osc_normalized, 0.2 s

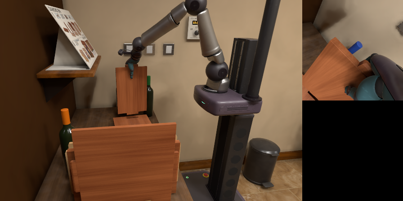R 499 -264 321, -5 -2 -100, 33 -94 0, 7, tips 16 36 124, 18 60 125, 4 57 125, -12 55 121, -28 56 109. Base. Camera 584 945 631, -17 -92 -37, -99 17 2

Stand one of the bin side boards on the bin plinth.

[0.002, 0.000, -0.032, 0.000, 0.000, 0.000, 1.00, 0.000, 0.000, 0.000, 0.000, 0.000, 0.000, 0.000, 0.000, 0.000, 0.000, 0.000, 0.000, 0.000, 0.000, 0.000, 0.000, 0.000, 0.000]
